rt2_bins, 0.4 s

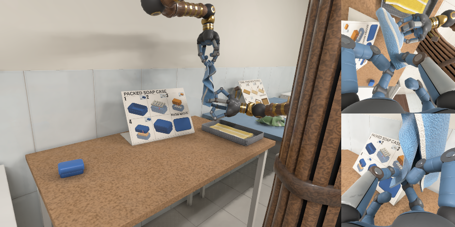R 513 358 1034, 22 97 7, 83 -15 -54, 2, tips 0 -9 178, 34 0 132, 0 12 179, -34 0 132. L 541 372 1254, -19 -10 -98, 34 -94 3, 4, tips 0 12 180, 34 0 132, 2 -12 179, -34 0 132. Base. Camera -696 476 1292, 96 8 -27, 9 -99 4

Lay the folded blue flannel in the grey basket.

0 112 121 144 92 123 132 255 128 128 128 128 128 128 128 128 128 128 128 128 128 160 129 125 114 86 255 128 128 128 128 128 128 128 128 128 128 128 128 128 128 128
